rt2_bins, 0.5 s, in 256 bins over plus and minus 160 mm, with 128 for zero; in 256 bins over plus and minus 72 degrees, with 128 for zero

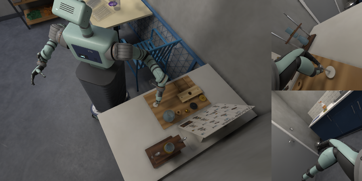R 295 -335 197, 67 73 -10, 69 -67 -27, 81, tips 13 -10 103, 18 89 104, 3 90 105. L 128 527 86, 0 0 -100, -96 -29 0, 1, tips 13 -29 104, 13 -50 106, 5 -37 55. Base. Camera 628 492 1115, -46 -13 -88, -31 95 3

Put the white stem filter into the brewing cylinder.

0 128 128 128 128 128 128 0 128 128 128 128 128 128 128 128 128 156 134 165 128 127 130 255 128 128 128 128 128 128 128 127 127 128 128 128
